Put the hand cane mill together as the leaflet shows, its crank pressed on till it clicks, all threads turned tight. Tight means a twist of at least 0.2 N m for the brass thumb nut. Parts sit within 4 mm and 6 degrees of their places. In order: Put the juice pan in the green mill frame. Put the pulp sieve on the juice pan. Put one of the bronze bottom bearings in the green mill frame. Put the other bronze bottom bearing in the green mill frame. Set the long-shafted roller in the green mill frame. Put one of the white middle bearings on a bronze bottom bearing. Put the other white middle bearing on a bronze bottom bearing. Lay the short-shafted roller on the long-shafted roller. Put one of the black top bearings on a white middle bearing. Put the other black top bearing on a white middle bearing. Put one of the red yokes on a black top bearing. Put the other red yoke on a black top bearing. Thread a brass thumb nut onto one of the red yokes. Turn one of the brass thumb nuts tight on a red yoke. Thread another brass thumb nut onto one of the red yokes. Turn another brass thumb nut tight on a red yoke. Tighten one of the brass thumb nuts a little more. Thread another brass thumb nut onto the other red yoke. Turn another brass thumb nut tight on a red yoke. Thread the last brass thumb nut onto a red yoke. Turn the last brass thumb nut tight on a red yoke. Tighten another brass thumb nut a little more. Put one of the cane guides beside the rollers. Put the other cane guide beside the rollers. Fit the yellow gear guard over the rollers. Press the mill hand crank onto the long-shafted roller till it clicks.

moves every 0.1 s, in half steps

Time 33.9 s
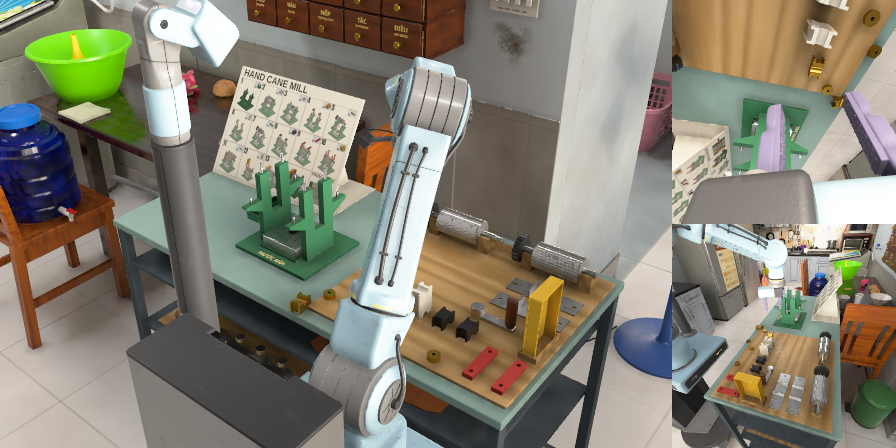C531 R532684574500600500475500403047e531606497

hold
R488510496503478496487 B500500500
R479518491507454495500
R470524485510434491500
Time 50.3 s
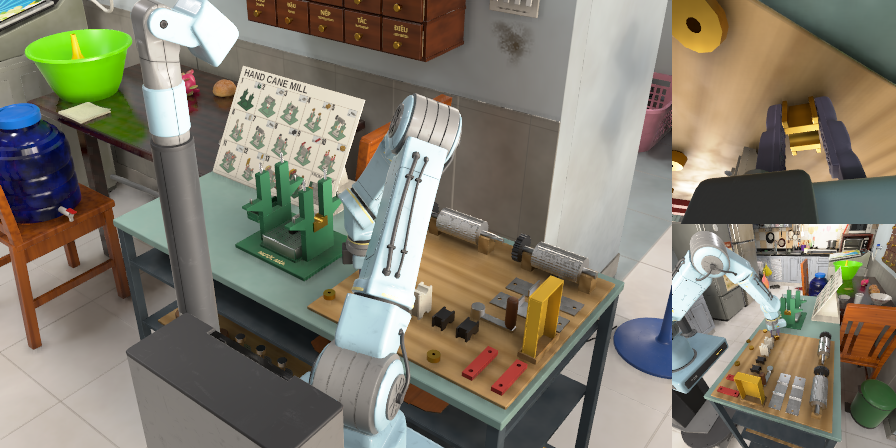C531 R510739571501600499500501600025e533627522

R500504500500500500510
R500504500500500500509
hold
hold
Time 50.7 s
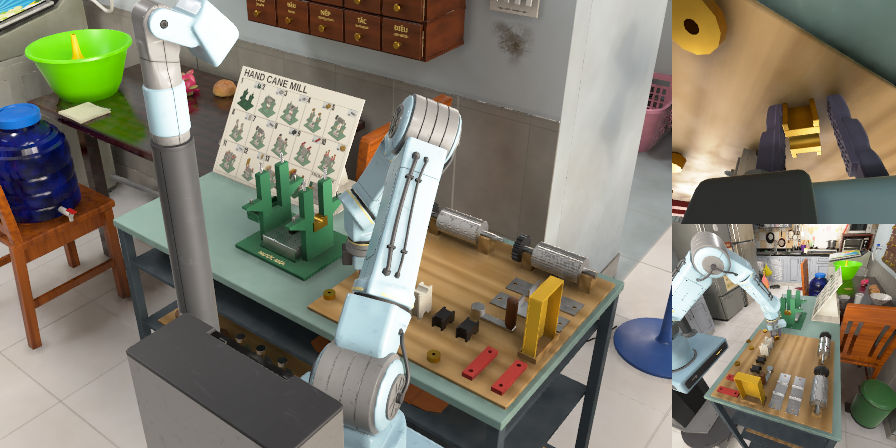C531 R510739571500600499500501600034e533627523

R500492498
R501478496
R499464496499500492500
R494456497499500480500
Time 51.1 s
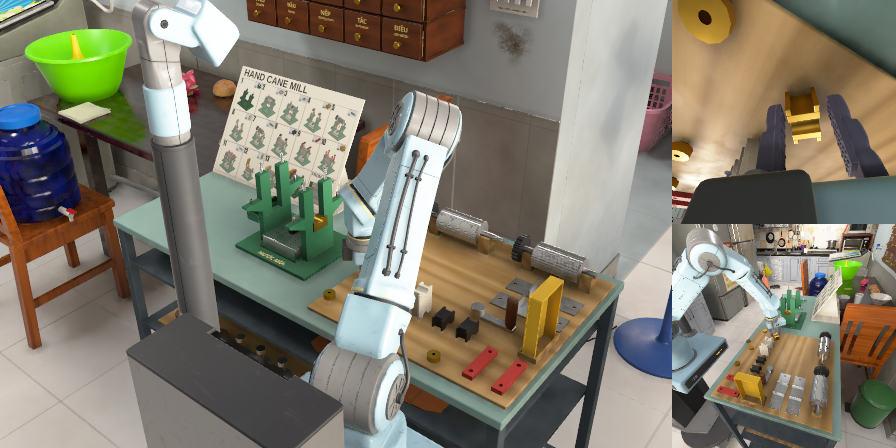C531 R510735570503600499500501600034e531624520

R486464498500500464500e432474497
R482482499501500445500e420498519
R480494501500500435500e409518536
R477498502501500433500e392528539
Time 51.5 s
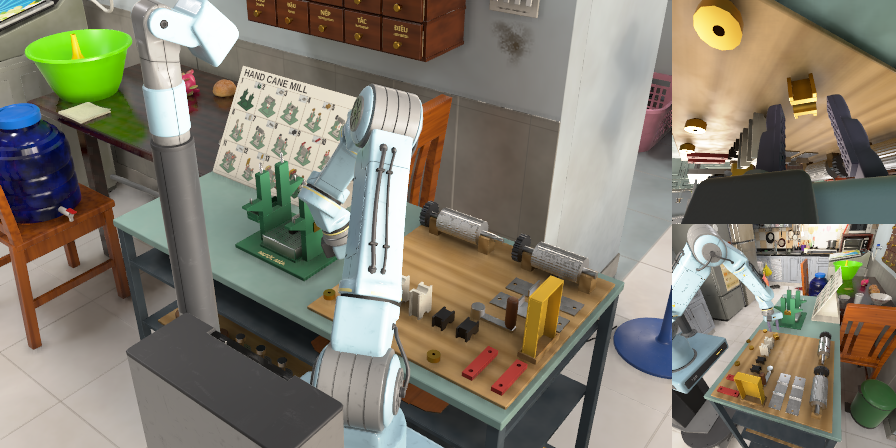C531 R507730570538592498501502600034e515622523

R477496502501500433500e383532536
R480496501501500445500
R486496500501500458500
R494498499500500476500
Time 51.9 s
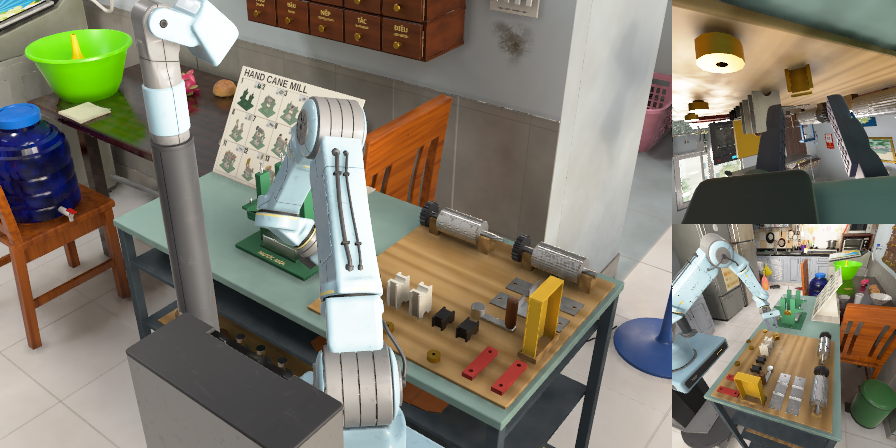C531 R503729570571570499501500600034e494629529

hold
hold
hold
R512514502
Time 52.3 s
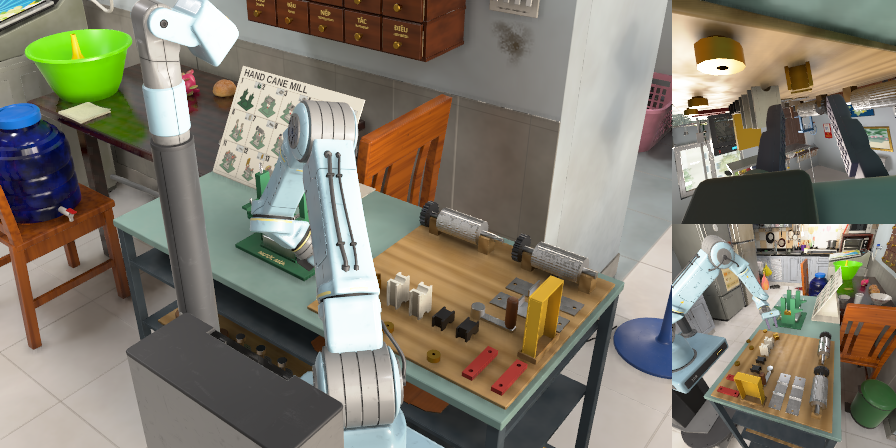C531 R502729570574567499501500600034e492629529

R526526502
R530528501
R526524500
R520518503
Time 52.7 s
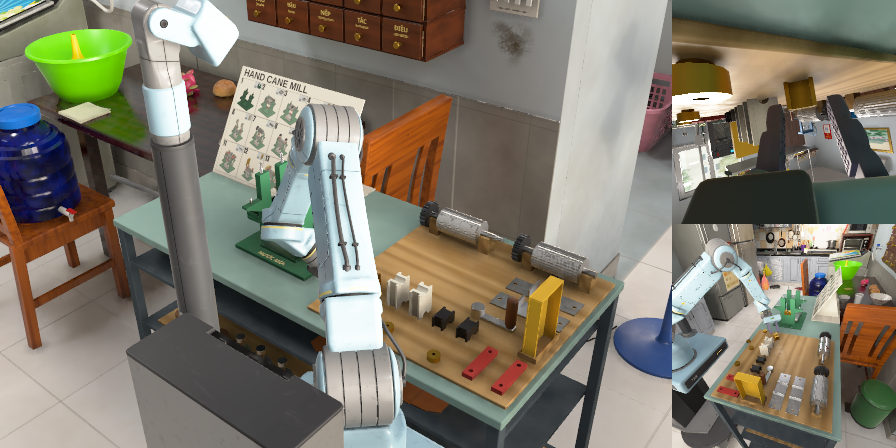C531 R508734571574567499501501600034e495632532

R513512504
R508506503
hold
hold
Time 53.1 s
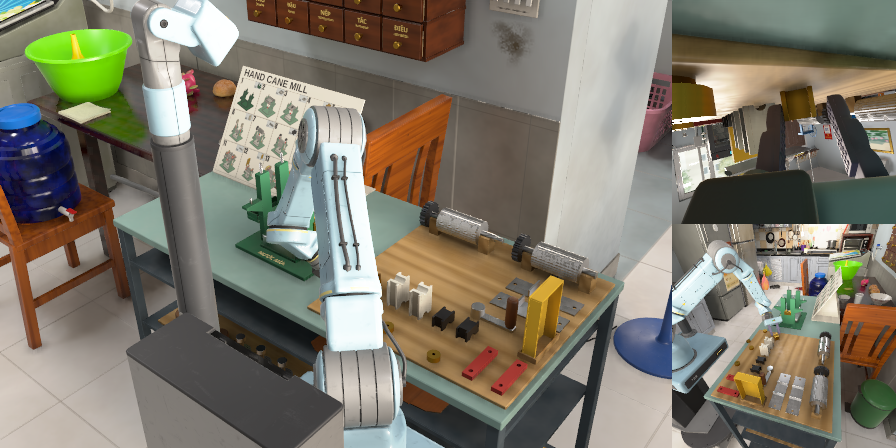C531 R510736571574567499501501600034e496633533

hold
R500500500500500500466
hold
hold
hold
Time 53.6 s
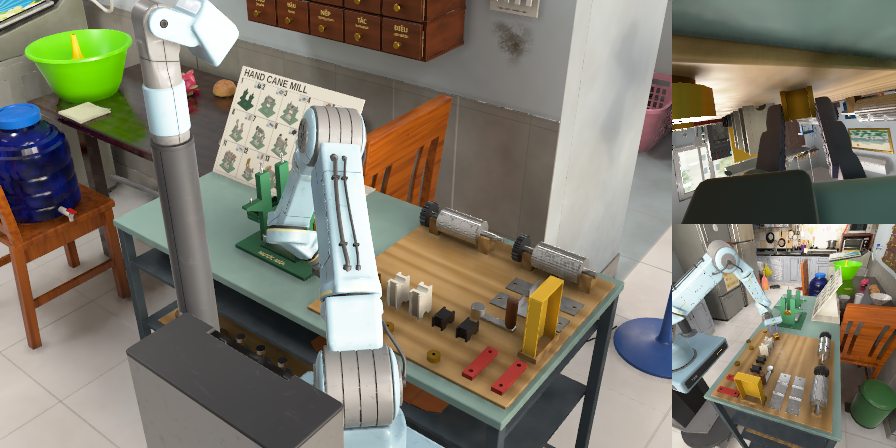C531 R510736571574567499501501600025e496633533

hold
hold
R498486502
R495462503502496500500
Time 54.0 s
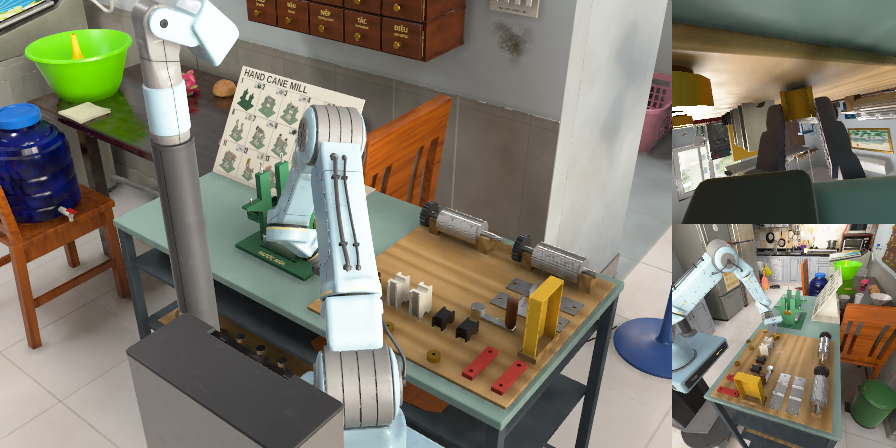C531 R510734572574568499501501600024e496633532

R492436509504488499500
R485412518506480499500
R480402525506476501500
R475396528508474501500
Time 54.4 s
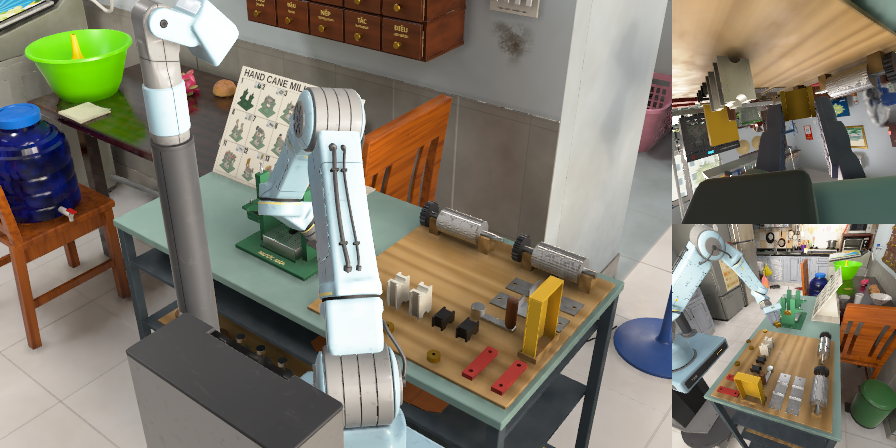C531 R506715576572568513485496599024e495621523

R472396532508474501500
R468400533506474501500
R463404539506474501500
R458408546508472501500
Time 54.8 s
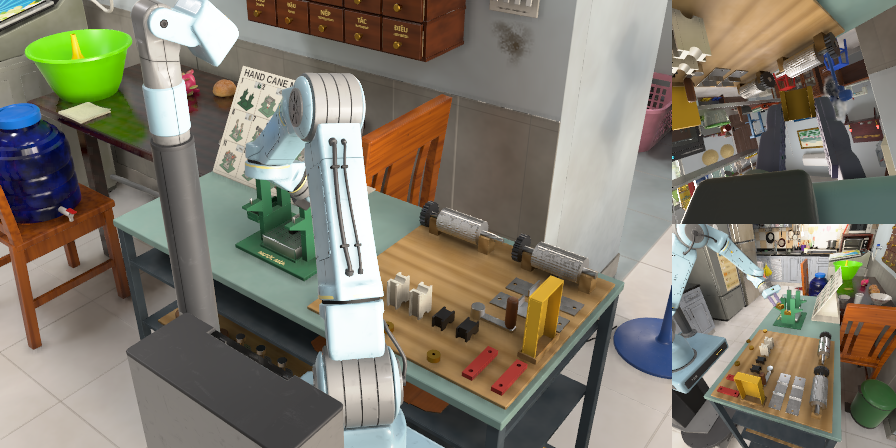C531 R499693584567568531466491594024e495611511

R451418553508472501500
R444428560508474503500e499498494
R434444568508474503500
R429466574506474503500
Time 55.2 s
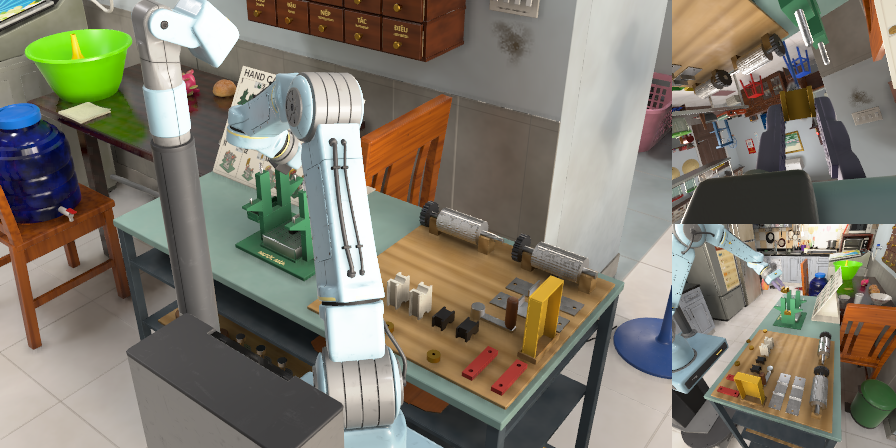C531 R486679598558567547448486584024e494610509

R422486578505472505500
R422508578507472505500
R425524577507472505500
R423534577505472505500
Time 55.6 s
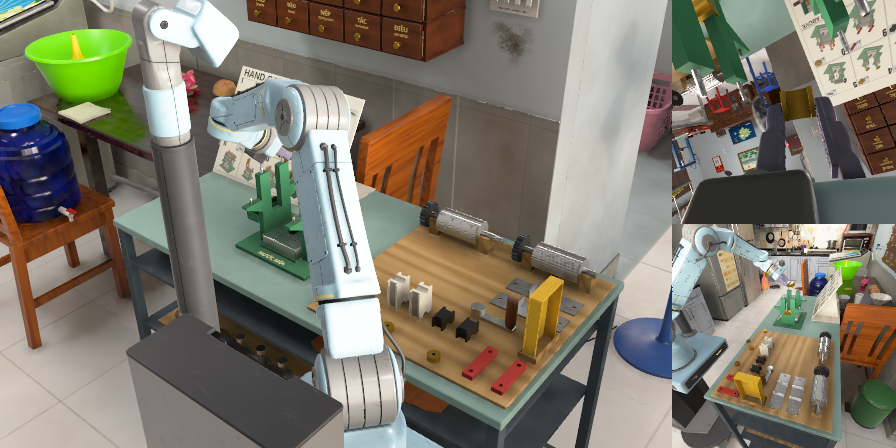C531 R469681615544567560432481571024e489618518

R437540563506476503500
R461542538504486503500
R479532517502492502500
R493516507
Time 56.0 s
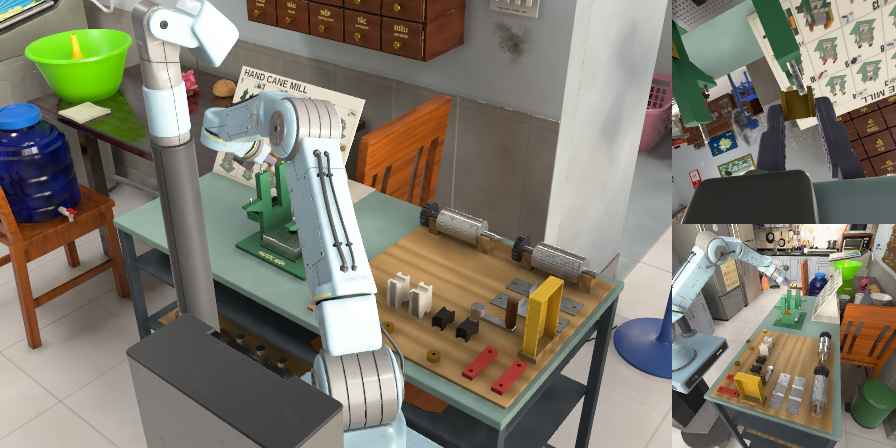C531 R461689622537567565426478564024e485626525

hold
hold
hold
R500508500
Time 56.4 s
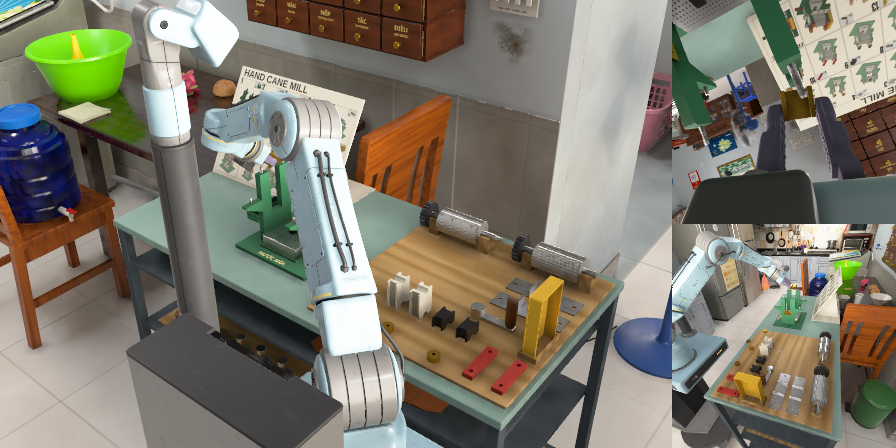C531 R461689622537567565426478564024e485627525

R500514502
R500518502
R500514502
R495510503
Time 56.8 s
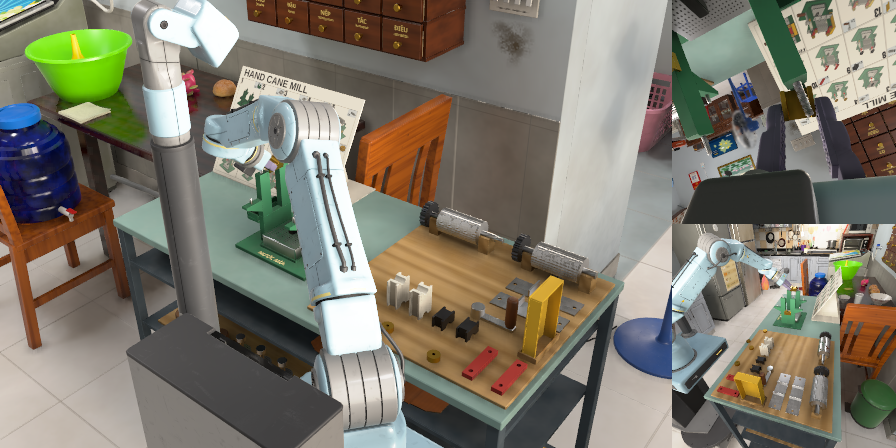C531 R461692623537567565426478564024e485628527

R493506505
R495504503497500495500
R496504501493500491500
R496508501488500486500
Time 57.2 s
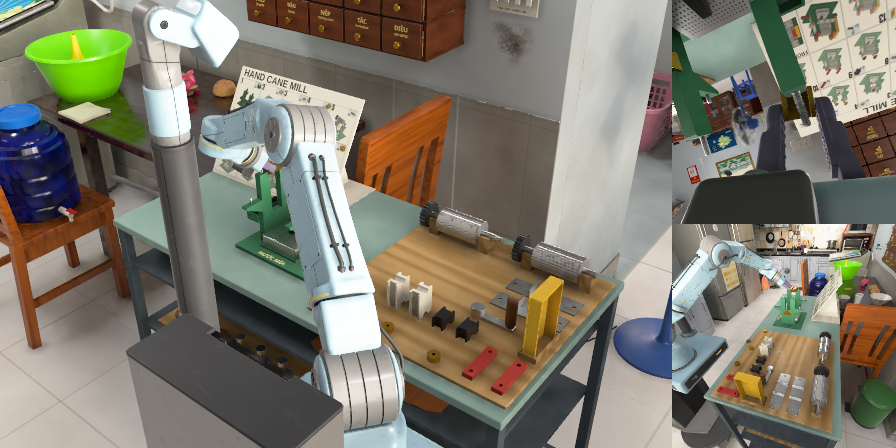C531 R461693623539567563426483565024e483630528

R496508501486498484500
R498506502492498489500
R498502500497500495500
hold
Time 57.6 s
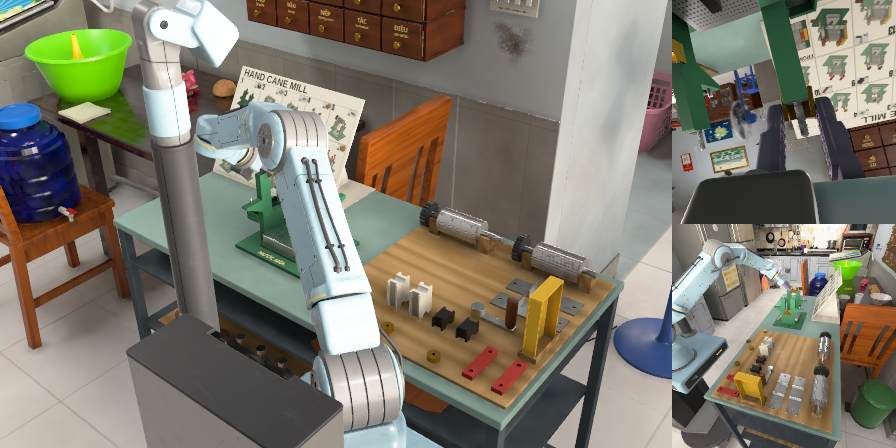C531 R460695623545568558424494565024e480633529

R500500500
hold
R500508502497500493500
R500522502492500489500
R498546500491500490500e491530519
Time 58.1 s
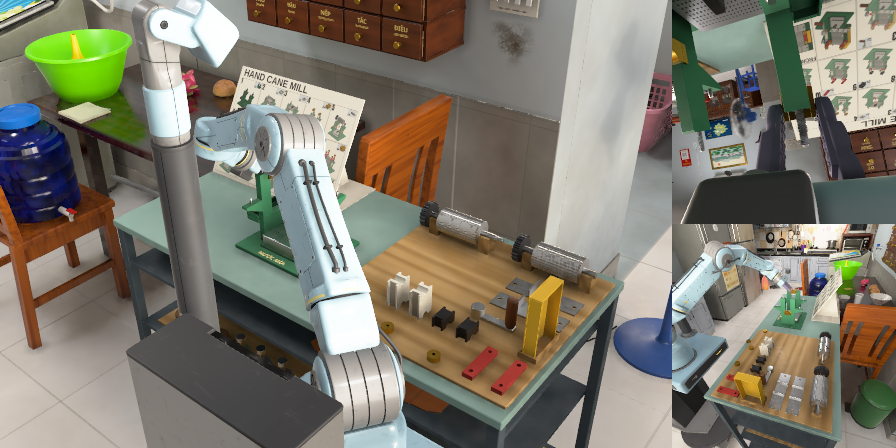C531 R460697624547568556424499565024e478636530

R500562500
R500570500
R498566500
R500550500
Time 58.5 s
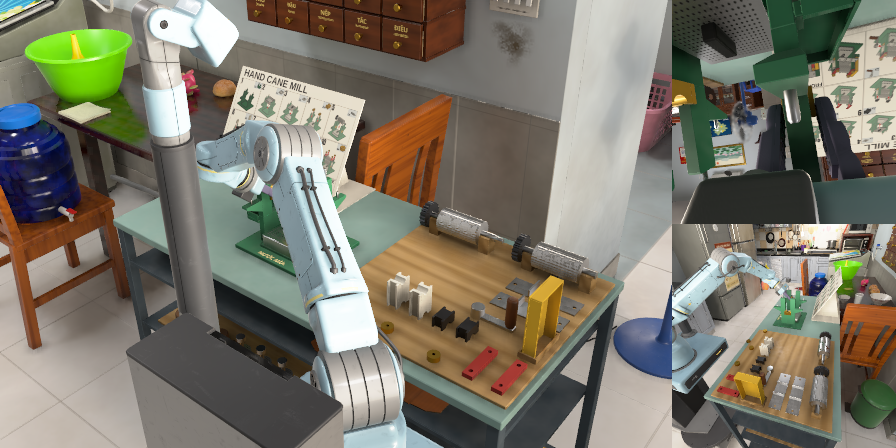C531 R460709624549568555424501565024e477642534

R500532500
R500514498
hold
hold
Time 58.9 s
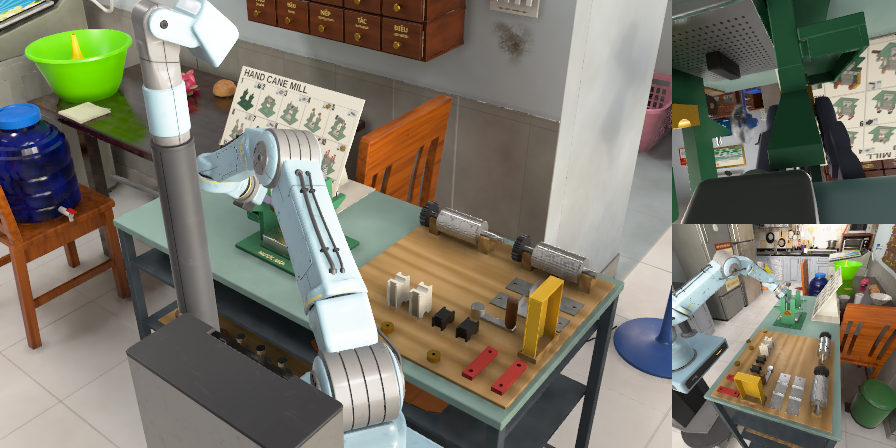C531 R460716623548568555424501565024e477644535

hold
R500498500500500500540
R500498500500500500540
R500500500500500500540
R500502500500500500538
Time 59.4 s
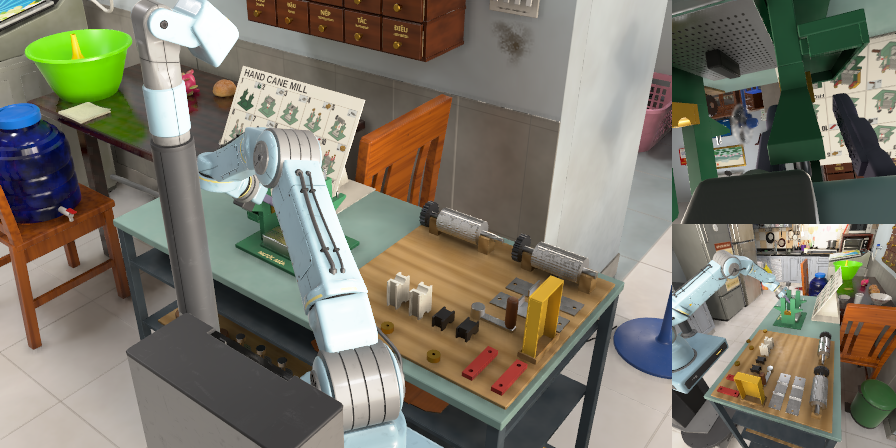C531 R460715623548568555424501565045e477644535

hold
R500500500
hold
hold
R495492493
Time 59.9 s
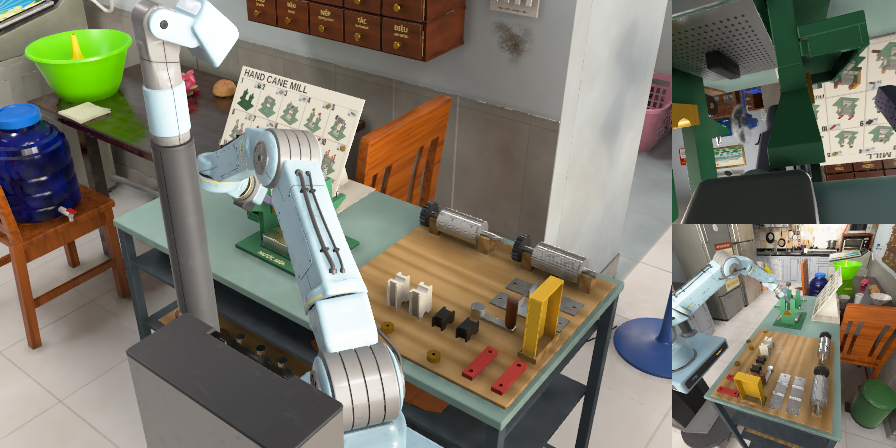C531 R460716623548568555424501565070e477644535

R485476479
R479456468502502500500
R478436460503506505500
R500424465504510511500
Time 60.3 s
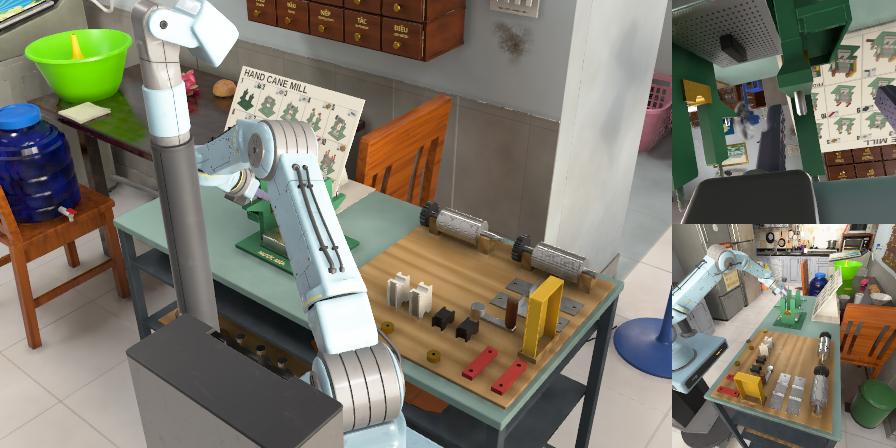C531 R456707617549568555426499567070e475637530

R530416479507518517500
R559420487511524520500e553446472
R571428489511524522500
R579440487511524522500
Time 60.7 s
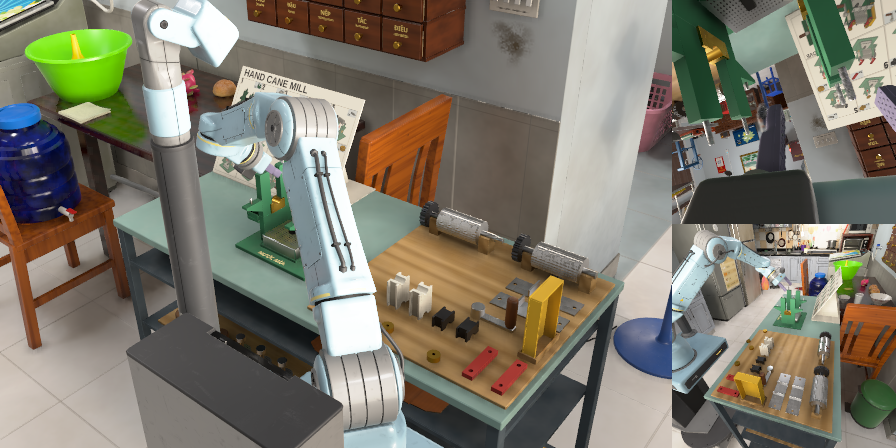C531 R465691614547570553436486575070e486624523

R587452486511526522500
R596468485511526522500
R600484484511526522500
R604500483511526522500
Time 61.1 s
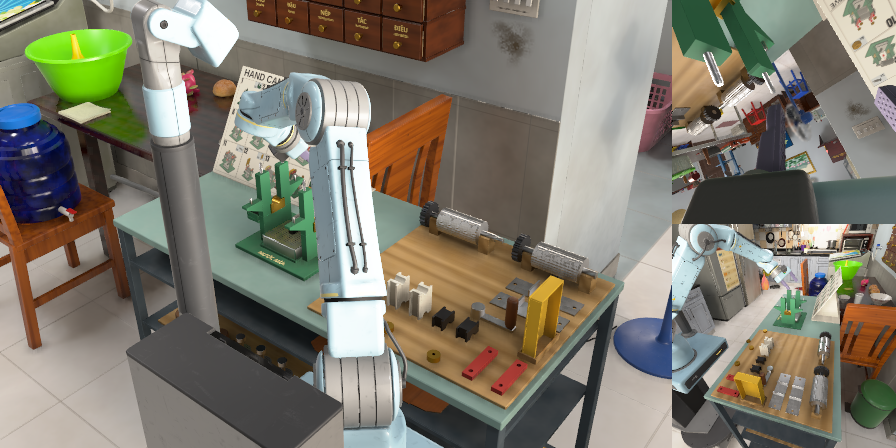C531 R487682610545574550458468585070e499615516

R602514482511526522500
R600526482511526522500
R598534482511528522500
R596540483509528520500
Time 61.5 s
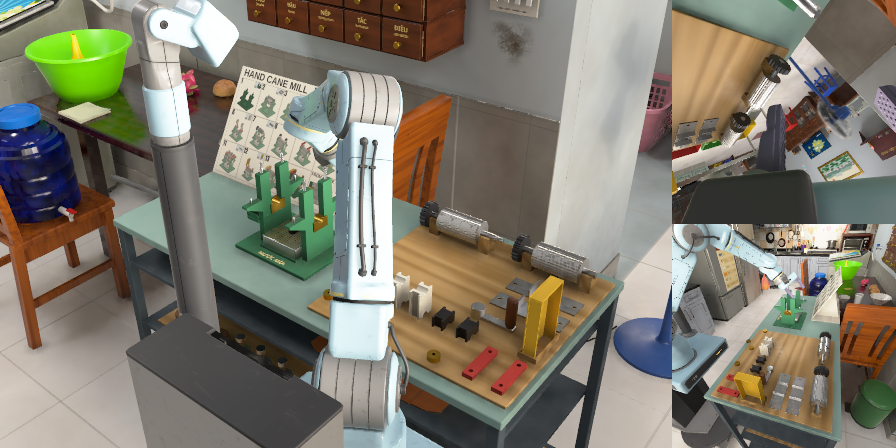C531 R506686606542577548478457588070e510612512

R592544485509526520500
R592550485509526520500e553506501
R590552484509526520500
R588556484509528520500
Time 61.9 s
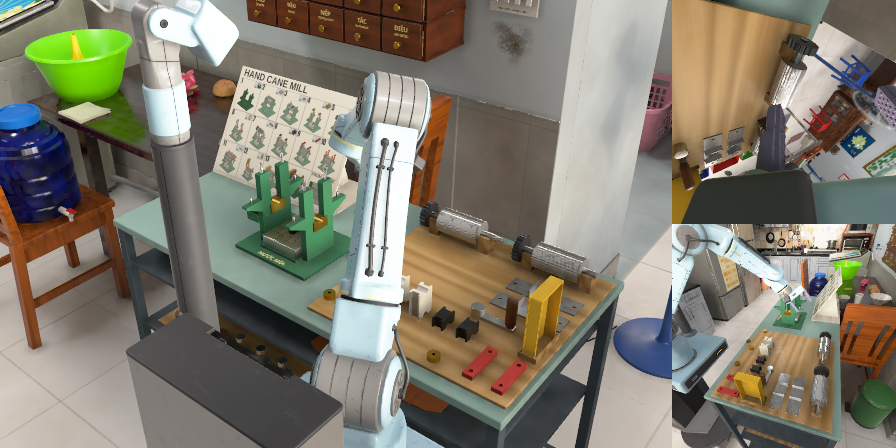C531 R529698602540580545507449586070e521613511

R583556485509528520500
R585556486509528520500
R588558484509528520500
R588556484507528517500
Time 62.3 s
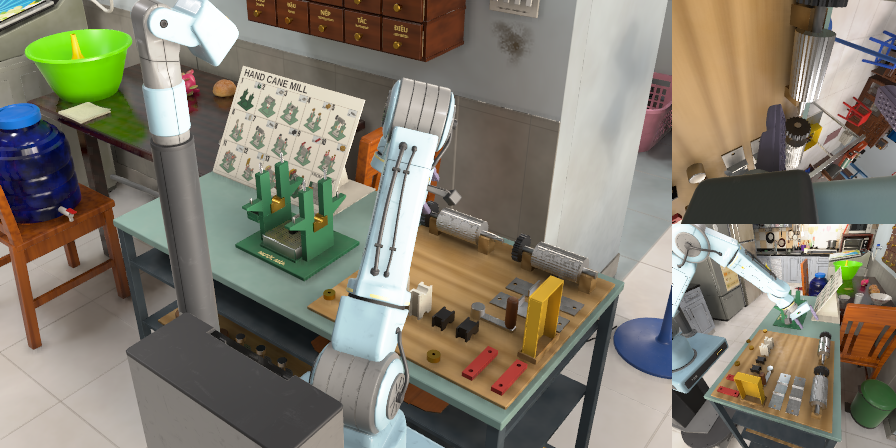C531 R548710599537583542532446578070e530617513

R586554484507528517500
R577546486508524515500
R563536488506520513500
R540522492505514509500
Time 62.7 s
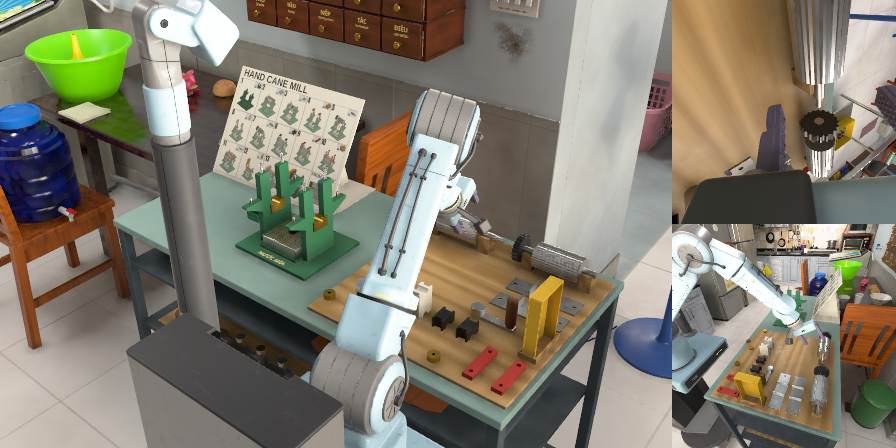C531 R564720595535585540552447567070e540622515

R519508497
hold
hold
hold
R493512519
